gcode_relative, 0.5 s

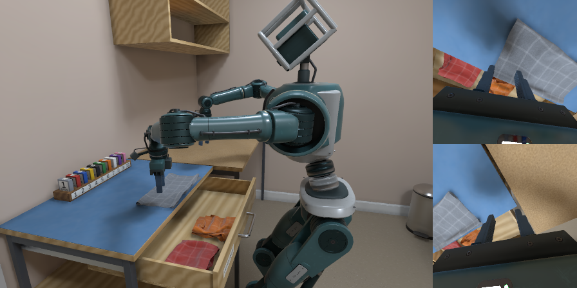R 495 -307 938, 7 1 -100, -35 -94 -3, 43. L 521 131 882, 4 -6 -100, 30 -95 7, 42. Base. Camera 56 956 1303, 27 -92 -27, -96 -28 -2

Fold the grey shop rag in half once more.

T1 G91 G1 X11.7 Y-42.5 Z7.7 A-0.3 B3.0 C15.3 S42.5
T2 G91 G1 X20.0 Y-1.2 Z-13.7 A0.9 B1.4 C-13.8 S42.4
